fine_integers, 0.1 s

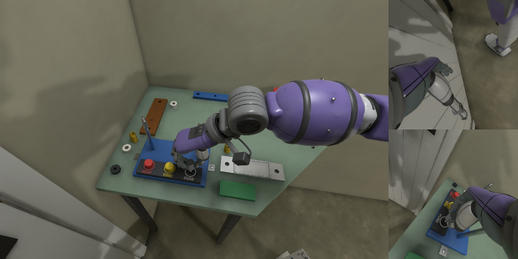R 393 -75 885, 0 0 -100, 42 91 0, 15, tips 16 33 123, 23 63 125, 6 63 125, -10 43 56. L -34 331 403, -62 17 -76, -78 -7 62, 96, tips 15 12 123, 21 -106 124, 4 -106 125, -13 -107 122. Base. Head -16 50. Camera 161 -21 1308, 62 -17 -77, -27 -96 0
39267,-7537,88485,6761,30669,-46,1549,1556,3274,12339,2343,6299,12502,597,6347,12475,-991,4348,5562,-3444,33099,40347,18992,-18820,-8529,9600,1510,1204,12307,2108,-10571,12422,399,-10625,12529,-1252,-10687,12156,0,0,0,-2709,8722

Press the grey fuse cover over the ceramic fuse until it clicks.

39217,-7715,87886,6894,30637,93,19,1656,4784,11837,2209,5411,12220,596,5649,12184,-989,4351,5556,-3442,33080,40360,18993,-18821,-8530,9600,1510,1202,12308,2108,-10568,12423,399,-10622,12529,-1252,-10688,12155,8,-3,5,-2719,8722
